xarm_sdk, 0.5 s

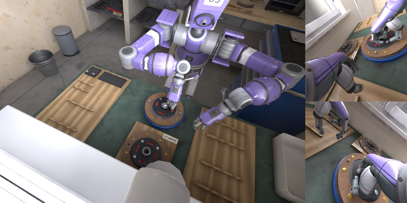R 445 20 47, -7 0 -100, 100 3 -7, 10, tips 18 29 107, 18 64 108, 7 43 72, -10 40 64. L 521 188 73, 0 0 -100, -69 72 0, 43, tips 14 -18 124, 23 -75 126, 6 -76 126, -10 -40 66. Base. Camera 960 51 730, -57 -17 -80, -39 92 7
right.set_servo_cartesian([445.5, 19.5, 47.1, -175.8, 0.0, 92.0])
right.set_gripper_position(86)
right.move_thumb(18.0, 29.2, 106.9)
right.move_index(17.5, 64.2, 108.2)
right.move_middle(6.5, 43.5, 72.4)
right.move_ring(-9.8, 40.1, 64.2)
left.set_servo_cartesian([521.5, 187.8, 72.5, 179.9, 0.2, -136.1])
left.set_gripper_position(378)
left.move_thumb(14.4, -18.0, 124.3)
left.move_index(23.3, -75.4, 125.6)
left.move_middle(6.3, -75.9, 125.7)
left.move_ring(-10.1, -40.3, 66.0)
base.move(0.0, 0.0, 0.0)

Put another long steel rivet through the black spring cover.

right.set_servo_cartesian([445.3, 1.9, 76.3, -175.9, 0.0, 91.9])
right.set_gripper_position(89)
right.move_thumb(18.0, 29.6, 107.2)
right.move_index(17.3, 64.2, 108.2)
right.move_middle(6.5, 43.5, 74.4)
right.move_ring(-9.8, 40.5, 65.6)
left.set_servo_cartesian([521.7, 188.0, 72.4, 179.9, 0.2, -136.1])
left.set_gripper_position(382)
left.move_thumb(14.5, -18.3, 124.3)
left.move_index(23.3, -76.0, 125.6)
left.move_ring(-10.1, -40.3, 66.1)
base.move(-0.1, 0.0, 0.0)
